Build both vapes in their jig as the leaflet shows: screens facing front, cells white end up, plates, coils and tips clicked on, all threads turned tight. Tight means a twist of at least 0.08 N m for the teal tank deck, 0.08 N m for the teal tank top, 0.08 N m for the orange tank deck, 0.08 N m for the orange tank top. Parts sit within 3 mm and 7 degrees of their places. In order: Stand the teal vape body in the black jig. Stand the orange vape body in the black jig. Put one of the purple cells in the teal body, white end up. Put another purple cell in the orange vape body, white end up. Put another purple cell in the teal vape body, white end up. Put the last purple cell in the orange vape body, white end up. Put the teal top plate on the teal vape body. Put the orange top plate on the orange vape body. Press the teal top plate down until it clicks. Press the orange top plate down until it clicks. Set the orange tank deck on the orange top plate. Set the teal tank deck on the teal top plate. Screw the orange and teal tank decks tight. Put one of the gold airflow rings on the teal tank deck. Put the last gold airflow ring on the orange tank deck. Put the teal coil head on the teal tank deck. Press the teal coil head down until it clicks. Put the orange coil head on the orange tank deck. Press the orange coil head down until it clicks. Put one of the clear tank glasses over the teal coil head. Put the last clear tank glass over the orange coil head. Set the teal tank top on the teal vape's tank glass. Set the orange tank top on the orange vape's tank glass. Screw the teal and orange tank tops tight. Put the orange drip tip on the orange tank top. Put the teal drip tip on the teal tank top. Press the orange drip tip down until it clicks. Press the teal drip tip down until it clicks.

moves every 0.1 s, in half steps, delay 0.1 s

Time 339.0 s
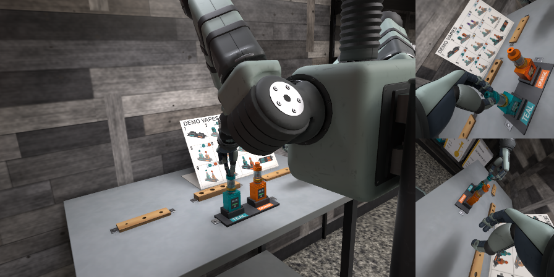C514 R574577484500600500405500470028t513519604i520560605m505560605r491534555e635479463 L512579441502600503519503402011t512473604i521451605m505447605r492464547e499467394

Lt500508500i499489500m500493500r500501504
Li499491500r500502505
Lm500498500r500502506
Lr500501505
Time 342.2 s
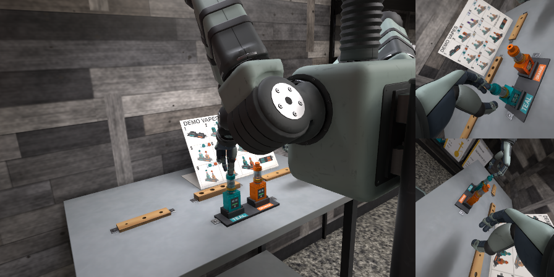C514 R574577484500600500405500470028t513519604i520560605m505560605r491534555e635479463 L510576437500600500519500402027t512481604i520441605m505441605r492466555e500463389

hold
hold
Li500497501
hold
hold
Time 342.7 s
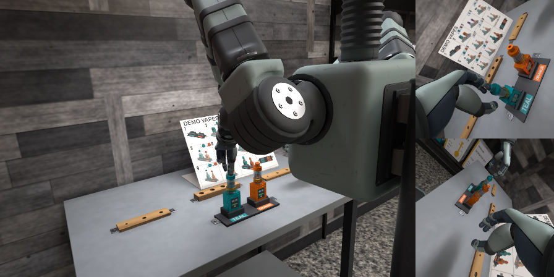C514 R574577484500600500405500470028t513519604i520560605m505560605r491534555e635479463 L511576437500600501519501402027t512481604i520441605m505441605r492466555e500463389

L498506494i500496501
L498508494
hold
hold
hold
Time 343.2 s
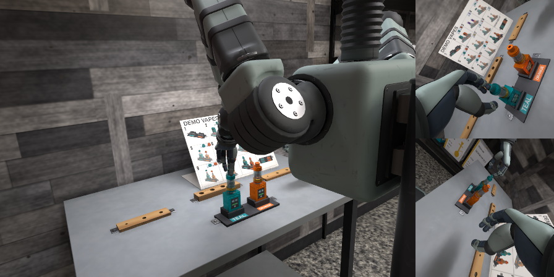C514 R574577484500600500405500470028t513519604i520560605m505560605r491534555e635479463 L511576437500600501519501402028t512481604i520441605m505441605r492466555e500463389

hold
L498510494
Li501496500
hold
hold
